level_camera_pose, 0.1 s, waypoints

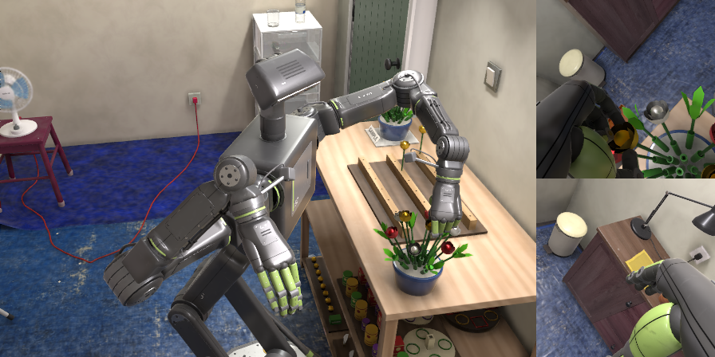R 4 716 765, -1 100 0, 57 0 -82, 96, tips 15 -12 123, 21 106 124, 4 106 125, -13 107 122, -28 104 102. L 415 905 1176, -3 97 23, 14 -22 96, 15, tips 17 -25 106, 18 -65 108, 6 -43 73, -10 -41 65, -21 -39 58. Base. Camera 1149, -1 53 85, 100 2 0
R501679441499600500557500418096t500500500i500500500m500500500r500500500l500500500 L604726544497597523514478596015t500500500i500500500m500500500r500500500l500500500 B500500500

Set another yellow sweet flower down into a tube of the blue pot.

R501679441499600500557501418096 L604732545497597524514477596011t501497499i500503499m500500497r500500497l501499497
